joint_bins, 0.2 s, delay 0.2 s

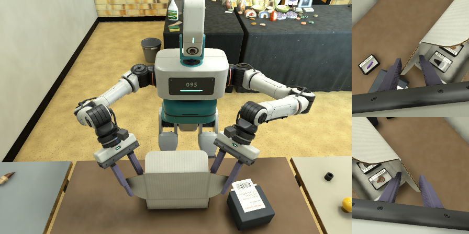R joints 81 41 -48 87 -98 91 -6, 601 -191 158, 41 39 -82, 72 -70 3, 46. L joints 101 34 -79 90 -91 74 15, 593 71 159, 43 -37 -82, -68 -73 -2, 46. Torso joints 202. Base. Camera 982 -49 827, -73 -2 -68, -2 100 -1

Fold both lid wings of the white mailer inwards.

129 129 124 144 113 132 168 89 134 123 123 137 114 137 172 87 128 128 128 128
